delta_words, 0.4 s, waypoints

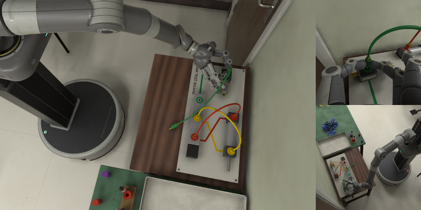R 282 927 497, 83 33 -45, -48 -1 -88, 8, tips 0 -18 158, 30 93 176, 0 14 161, -30 93 177. Camera 1008, -3 94 34, 100 3 0

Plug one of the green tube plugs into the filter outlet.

R left 1 down 5 away 1 tipaway 0 close 8t500514492i500500500m500479487r500500500
